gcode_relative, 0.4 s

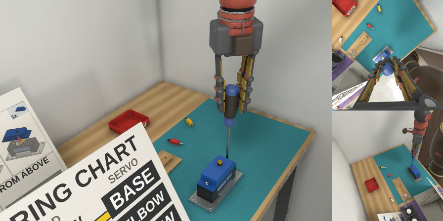R 483 -16 222, 0 1 -100, -71 -70 0, 32. Camera 238 565 613, 49 -68 -55, -83 -56 -5

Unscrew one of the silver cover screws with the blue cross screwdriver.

G91 G1 X-0.4 Y2.0 Z0.2 A-0.4 B-0.1 C-48.5 S22.5
